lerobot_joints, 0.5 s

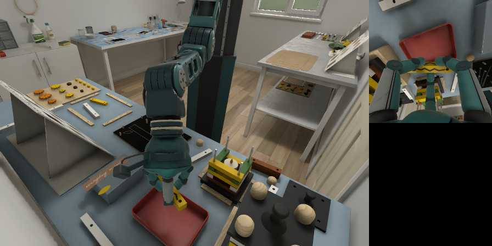R joints 4 38 58 16 -59 155, 646 -9 121, 0 0 -100, -95 -31 0, 26, tips 0 -22 151, 17 10 151, -20 11 152. Torso joints 796. Base. Camera 900 75 501, -80 -16 -58, -23 97 3
{"j1.pos": 3.6, "j2.pos": 37.5, "j3.pos": 58.2, "j4.pos": 16.1, "j5.pos": -58.7, "j6.pos": 154.6, "grip.pos": 18, "thumb_x.pos": 0.0, "thumb_y.pos": -21.5, "thumb_z.pos": 151.1, "index_x.pos": 17.1, "index_y.pos": 9.9, "index_z.pos": 151.4, "middle_x.pos": -19.9, "middle_y.pos": 11.5, "middle_z.pos": 151.9, "t1.pos": 795.7, "forward.pos": 0.0, "left.pos": 0.0, "turn_left.pos": 0.0}

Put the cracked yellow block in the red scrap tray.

{"j1.pos": 3.6, "j2.pos": 37.3, "j3.pos": 58.9, "j4.pos": 16.0, "j5.pos": -59.2, "j6.pos": 154.8, "grip.pos": 8, "thumb_x.pos": 0.0, "thumb_y.pos": -20.7, "thumb_z.pos": 150.6, "index_x.pos": 14.3, "index_y.pos": 7.7, "index_z.pos": 150.2, "middle_x.pos": -14.6, "middle_y.pos": 8.9, "middle_z.pos": 149.7, "t1.pos": 763.3, "forward.pos": 0.2, "left.pos": 0.0, "turn_left.pos": 0.0}
